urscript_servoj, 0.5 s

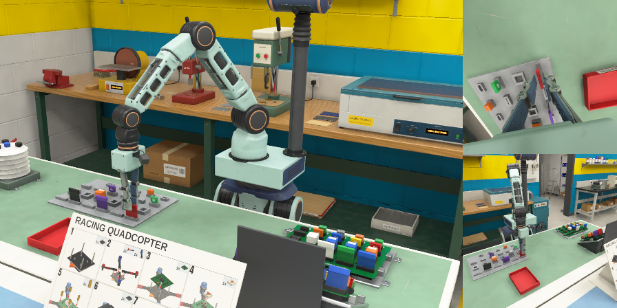R joints 30 31 8 105 -6 45 -109, 470 -189 69, -1 0 -100, 100 2 -1, 19. Torso joints 372. Base. Camera 1628 828 744, -83 -47 -32, -50 87 2
servoj([0.5195, 0.5327, 0.1452, 1.8378, -0.1077, 0.7834, -1.9071])
rq_move(220)
set_torso([0.372])
set_base([0.000, 0.000, 0.0000])

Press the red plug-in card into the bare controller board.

rq_move(255)
set_base([0.000, 0.000, -0.0001])
